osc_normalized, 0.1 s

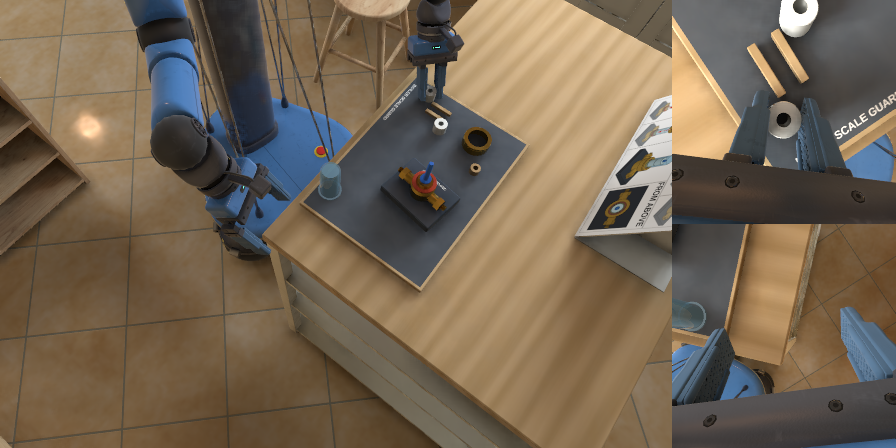R 501 -283 151, 43 30 -85, 57 -82 0, 94. L 414 196 32, 44 -24 -87, -47 -88 0, 27. Base. Camera 838 -433 956, -30 27 -92, 62 78 2

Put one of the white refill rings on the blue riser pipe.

[0.000, 0.000, 0.000, 0.000, 0.000, 0.000, -1.00, 0.009, -0.012, 0.037, 0.000, 0.000, 0.000, 0.50, 0.000, 0.000, 0.000]
